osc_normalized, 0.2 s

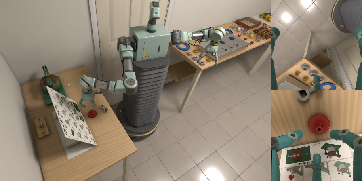R 291 -544 110, 0 -1 -100, 85 -53 0, 60, tips 0 -38 146, 33 19 146, -33 19 147. L 241 442 285, 1 0 -100, 0 -100 0, 142, tips 0 82 147, 71 -41 147, -71 -41 147. Base. Camera 1095 -564 1113, -62 28 -73, 34 94 7

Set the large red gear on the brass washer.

[0.006, 0.009, -0.003, 0.004, 0.005, -0.007, 0.16, 0.000, 0.000, 0.000, 0.000, 0.000, 0.000, 0.000, 0.000, 0.000, 0.000, 0.002, -0.001, 0.000, 0.000, 0.000, -1.00, 0.000, 0.000, 0.000, 0.000, 0.000, 0.000, 0.000, 0.000, 0.000, 0.000, 0.000, 0.000]
